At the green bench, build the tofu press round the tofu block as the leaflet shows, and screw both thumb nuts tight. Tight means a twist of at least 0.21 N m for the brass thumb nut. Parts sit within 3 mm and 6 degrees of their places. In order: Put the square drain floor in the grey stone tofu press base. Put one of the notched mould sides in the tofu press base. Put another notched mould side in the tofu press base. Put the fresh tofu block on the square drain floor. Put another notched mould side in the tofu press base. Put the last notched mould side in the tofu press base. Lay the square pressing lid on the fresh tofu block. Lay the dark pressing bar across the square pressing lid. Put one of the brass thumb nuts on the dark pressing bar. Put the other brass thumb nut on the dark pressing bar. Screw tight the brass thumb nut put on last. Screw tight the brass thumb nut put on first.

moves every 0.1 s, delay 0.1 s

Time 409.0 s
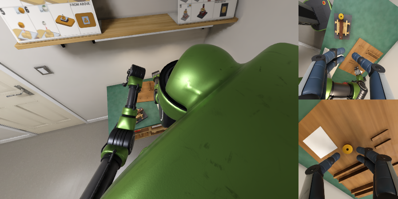C558 R522720441500600500468500405040t500471645i512528646m488528647e521633342 L475648366501600499442501582016t500517646i512484646m488484647e472615269 E446557

R504498498
R505498497
R505498496
hold
hold
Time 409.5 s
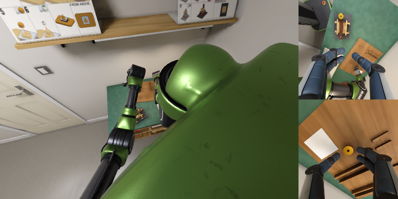C558 R524720440500600500468500405040t500471645i512528646m488528647e522634342 L475648366501600499442501582016t500517646i512484646m488484647e472615269 E446557

hold
hold
R500500498
R501501498500501501500
R501502497
R501503498
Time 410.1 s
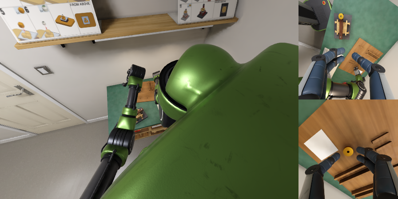C558 R524721440500600500467500406040t500471645i512528646m488528647e522634342 L475648366501600499442501582016t500517646i512484646m488484647e472615269 E446557

R500505498
R500506498
R500506498
R500506498
R500506498
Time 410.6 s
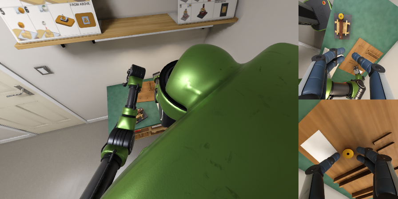C558 R524724440499600500467500406040t500471645i512528646m488528647e522632344 L475648366501600499442501582016t500517646i512484646m488484647e472615269 E446557

R500506498
hold
hold
hold
hold
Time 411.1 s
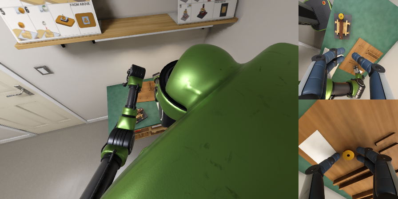C558 R524725440499600500467500406039t500472645i512528646m488528647e522631346 L475648366501600499442501582016t500517646i512484646m488484647e472615269 E446557

Rt500502500i500497500m500497500
Rt500504500i500496500m500495500
Ri500496500
Rt500504500i500496500m500495500
Rt500504500i500496500m500495500
Rt500504500i500496500m500495500
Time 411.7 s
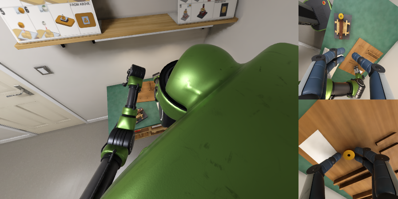C558 R524725440499600500467500406029t500476645i512523646m488522646e522631345 L475648366501600499442501582016t500517646i512484646m488484647e472615269 E446557

Rt500504500i500496500m500495500
Rt500504500i500496500m500495500
Rt500504500i500496500m500495500
Rt500502500i500496500m500495500
Rt500501500i500499500m500499500
Rt500504499i500497499m500497499
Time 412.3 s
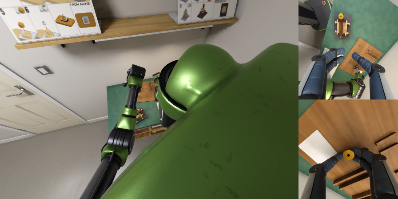C558 R524725440499600500467500406022t500479646i512518647m488516647e522631346 L475647366501600499442501582016t500517646i512484646m488484647e472615269 E446557

Rt500508497i500495498m500495498
Rt500509497m500494498
Rt500509497i500494498m500494498
R501496497
R501493497
R501486498
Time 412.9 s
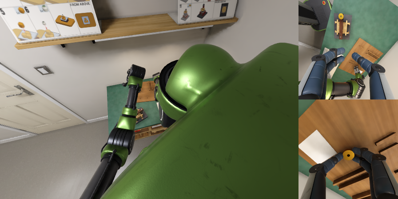C558 R524725440499600500467500406020t500480645i512518646m488516646e522631345 L475648366501600499442501582016t500517646i512484646m488484647e472615269 E446557

R500481498
R500481497
R500483497
R500488498
hold
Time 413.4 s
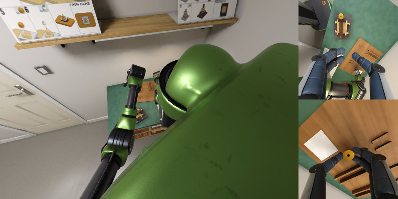C558 R524720440499600500467500406020t500480645i512518646m488516646e522635341 L475647366501600499442501582016t500517646i512484646m488484647e472615269 E446557

hold
hold
hold
hold
hold
R502496499499504501500
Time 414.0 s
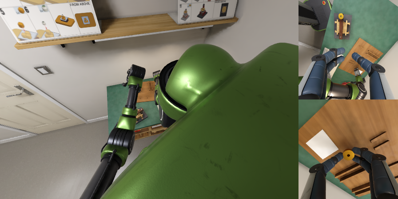C558 R524719440499600500467500406020t500480645i512518646m488516646e522635341 L475648366501600499442501582016t500517646i512484646m488484647e472615269 E446557

R504493501498510503500
R507487505497519507500
R510483507496527510500
R512479509496534513500
R514478509496537514500
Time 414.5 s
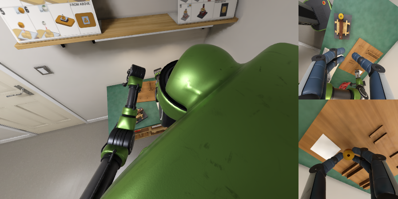C558 R526715442489599497444492418020t500480645i512518646m488516646e524630346 L475648366501600499442501582016t500517646i512484646m488484647e472615269 E446557

R514478509497539515500
R514478508499540515500
R514479508500540514500
R513481506501540513500
R513482507502540513500
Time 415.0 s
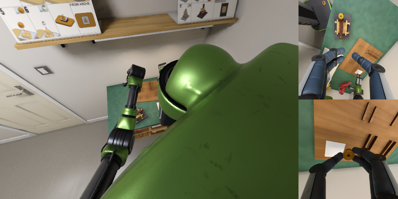C558 R531707447470595507412475459020t500480645i512518646m488516646e528625352 L474648366501600499442501582016t500517646i512484646m488484647e472615269 E446557

R513484506503541512500
R513484506504541512500
R513485505504541512500
R513486505505540512500
R512487505505540512500
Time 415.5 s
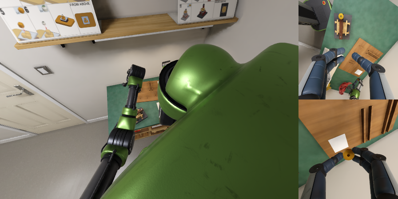C558 R536701451465588531409460509020t500480645i512518646m488516646e531626350 L474648366501600499442501582016t500517646i512484646m488484647e472615269 E446557

R512488504506540512500
R512488505506540512500
R512488504506540512500
R512488504506540513500
R512489504506540513500
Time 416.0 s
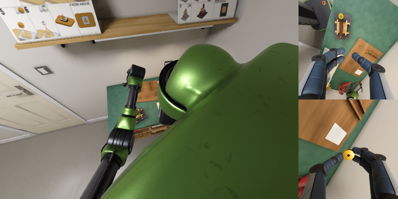C558 R541697454475580555434444550020t500480645i512518646m488516646e532630346 L474648366501600499442501582016t500517646i512484646m488484647e472615269 E446557

R512489505507540514500
R512489505506540515500
R512488505506539516500
R513487505505539517500
R513487504505538517500
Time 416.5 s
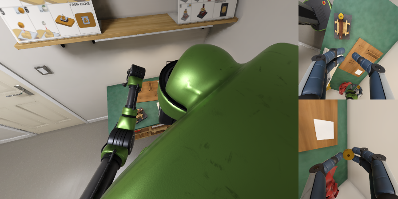C558 R546693457494571570482430569020t500480645i512518646m488516646e533631344 L474648366501600499442501582016t500517646i512484646m488484647e472615269 E446557

R513486505504538518500
R513485505504538520500
R514485505503537521500
R514484505502536523500
R515482506501534524500
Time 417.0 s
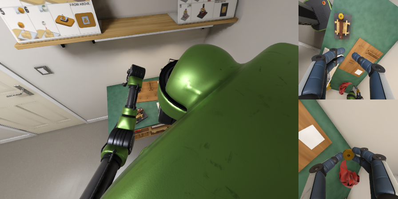C558 R552687460513569571537430561020t500480645i512518646m488516646e536630345 L474648366501600499442501582016t500517646i512484646m488484647e472615269 E446557

R515481506500533526500
R517478506499532528500
R517477506498531529500
R518475506497529531500
R519473506496526533500
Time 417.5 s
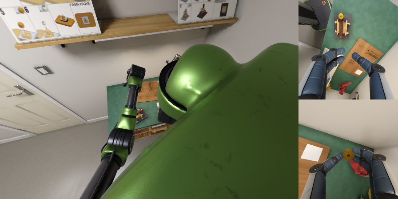C558 R558680463515577562582455536020t500480645i512518646m488516646e542624350 L474648366501600499442501582016t500517646i512484646m488484647e472615269 E446557

R519472506495523534500
R519472505495519533500
R516475504495515528500
R512481502497510521500
R506487500498506513500
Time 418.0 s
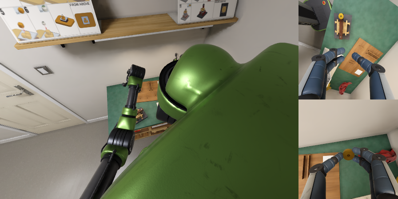C558 R564670466497584554599495513020t500480645i512518646m488516646e552612357 L474648366501600499442501582016t500517646i512484646m488484647e471615269 E446557

hold
hold
R500498497
hold
hold
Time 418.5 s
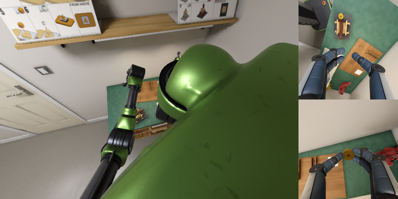C558 R565669466494584554599501511020t500480645i512518646m488516646e554609358 L474648366501600499442501582016t500517646i512484646m488484647e471615269 E446557

R500496497 L501496498
R500489497e501488502 L501490498e501488502
R500481497e501479502 L500482498e501480502
R499476497e501472503 L500478498e501474502
R499479497e501475503 L500480498e501477502
Re501482503 Le501485502
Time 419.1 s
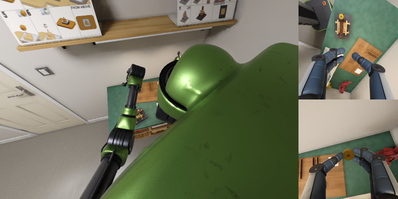C558 R565669466494584554599501511020t500480645i512518646m488516646e554609357 L474647366501600499442501582016t500517646i512484646m488484647e471614269 E446557

hold
hold
hold
L500499498 B499501500
B492505500
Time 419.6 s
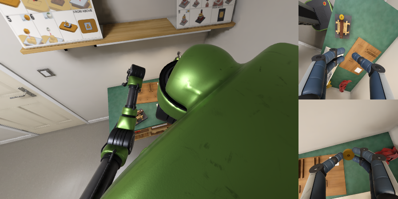C558 R565669466494584554599501511020t500480645i512518646m488516646e554609357 L474647366501600499442501582016t500517646i512484646m488484647e471615269 E446557

B481511499
B469518499
B459525499
B450530499
B446532498
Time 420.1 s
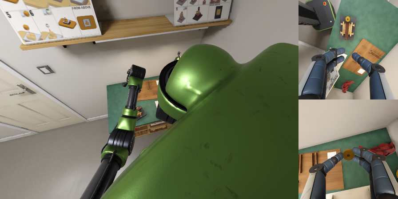C558 R566670464494584553599501511020t500480645i512518646m488516646e556611351 L475648364501600499442501582016t500517646i512484646m488484647e474616263 E446557

B445532498
B447531498
B452529499
B459524499
B469519499
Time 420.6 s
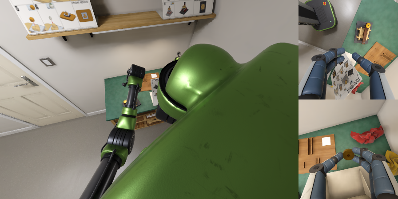C558 R564669467493584554599501511020t500480645i512518646m488516646e554609357 L474647367500600500442501582016t500517646i512484646m488484647e471615268 E446557

B480512499
Rt500507498i500493498m500493497
hold
hold
hold
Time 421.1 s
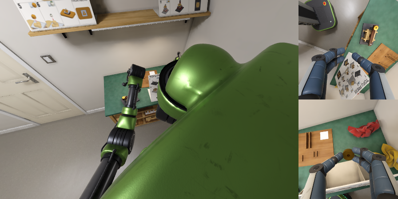C558 R565669467493584554599501511019t500480645i512518646m488515646e554609359 L474647367500600500442501582016t500517646i512484646m488484647e471615270 E446557

hold
hold
hold
hold
hold
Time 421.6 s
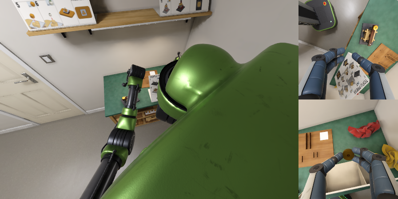C558 R565669466494584554599501511019t500480645i512518646m488515646e554610358 L474647366501600500442501582016t500517646i512484646m488484647e471615269 E446557

hold
hold
hold
hold
R499497496 L500498496
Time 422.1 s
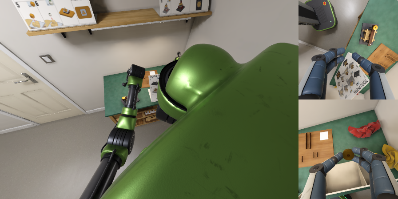C558 R565669466494584554599501511019t500480645i512518646m488515646e554610357 L474647366501600499442501582016t500517646i512484646m488484647e472615268 E446557

R494495496502497496500 L496496493
R486493497504494491500 L489494490
R474489497508489483500 L479490482
R463484497511484476500 L469486474
R456481495514479471500 L461483466
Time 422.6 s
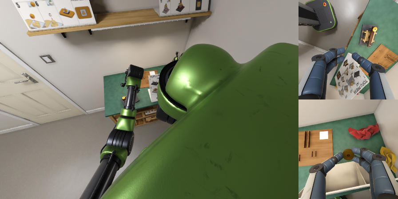C558 R560667466499582558598489518019t500480645i512518646m488515646e547618353 L470646363501600500442501582016t500517646i512484646m488484647e468619266 E446557

R454480493514475470500t500508498m500494499 L456481462
R454481491514472470500 L457481461
R456483490513470471500 L460482464
R458485489512469472500 L468485471
R459486488511468473500 L477489479
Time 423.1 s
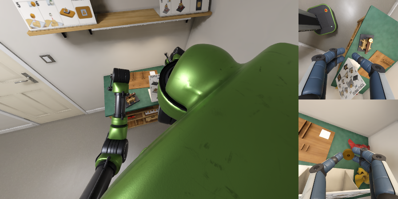C558 R543660464505567574573447543019t500480645i512518646m488516647e536630346 L455639349501600500442500582016t500517646i512484646m488484647e462627260 E446557

R461488487509466473500 L486493487
R462489485508465474500
R463491484507464475500 L498498496
R464491483506463477500
R466494481505462478500
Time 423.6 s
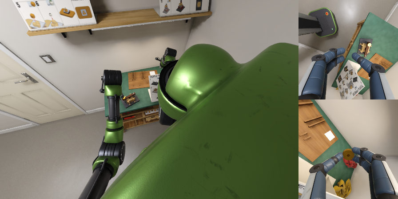C558 R527656459490557581523422558019t500480645i512518646m488516647e529635340 L450637345501600500442501582016t500517646i512484646m488484647e460628258 E446557

R467495480505462479500
R468497480504461480500
R468498479504461480500
R469500479503460481500
R470501478503460482500
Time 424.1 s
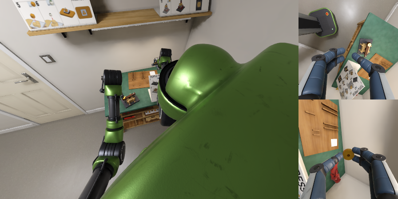C558 R513655451464559573470419551019t500480645i512518646m488516647e525637338 L450636345501600499442501582016t500517646i512484646m488484647e460628259 E446557

R471504478502459483500
R472505477502459483500
R472507477502459484500
R472508476502459484500
R472511476502459484500
